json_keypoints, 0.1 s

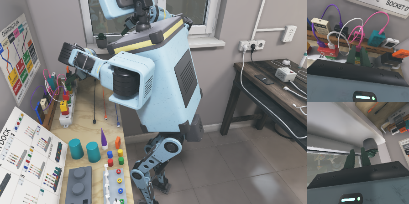R 427 -419 1136, 69 -1 -73, 1 100 0, 19. L 593 13 941, 71 49 -50, 57 -82 0, 15. Base. Camera -304 855 1580, 30 -76 -58, -93 -38 2
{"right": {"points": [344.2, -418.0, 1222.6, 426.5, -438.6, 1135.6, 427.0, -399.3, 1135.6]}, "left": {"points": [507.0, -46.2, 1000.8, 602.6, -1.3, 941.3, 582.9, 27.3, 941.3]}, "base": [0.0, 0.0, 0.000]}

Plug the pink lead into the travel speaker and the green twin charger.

{"right": {"points": [344.2, -418.0, 1222.6, 426.6, -438.5, 1135.5, 427.0, -399.3, 1135.5]}, "left": {"points": [507.0, -46.2, 994.4, 598.4, 4.7, 934.8, 587.1, 21.1, 934.8]}, "base": [-0.1, 0.0, 0.000]}
